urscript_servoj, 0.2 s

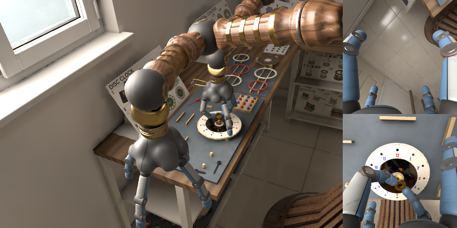R joints 29 73 -113 108 65 -75 -139, 539 -26 72, 0 -1 -100, -71 -70 0, 21, tips 0 -19 162, 129 0 171, 0 21 162, -116 0 176. L joints -18 74 88 124 -77 -101 -14, 446 551 290, 0 0 -100, 0 -100 0, 195, tips 0 110 179, 110 0 179, 0 -110 179, -110 0 179. Torso joints 435. Camera 141 940 867, 45 -67 -59, -87 -48 -11
servoj([0.5108, 1.2709, -1.9795, 1.8870, 1.1356, -1.3048, -2.4188]) # right
rq_move(228) # right
set_thumb([0.000, -0.019, 0.162]) # right
set_index([0.129, 0.000, 0.171]) # right
set_middle([0.000, 0.021, 0.162]) # right
set_ring([-0.116, 0.000, 0.176]) # right
servoj([-0.3214, 1.2863, 1.5362, 2.1657, -1.3484, -1.7557, -0.2480]) # left
rq_move(0) # left
set_thumb([0.000, 0.110, 0.179]) # left
set_index([0.110, 0.000, 0.179]) # left
set_middle([0.000, -0.110, 0.179]) # left
set_ring([-0.110, 0.000, 0.179]) # left
set_torso([0.435])

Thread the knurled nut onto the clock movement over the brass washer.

servoj([0.5018, 1.2706, -1.9804, 1.8894, 1.1372, -1.2985, -2.4476]) # right
rq_move(247) # right
set_thumb([0.000, -0.015, 0.159]) # right
set_middle([0.000, 0.015, 0.157]) # right
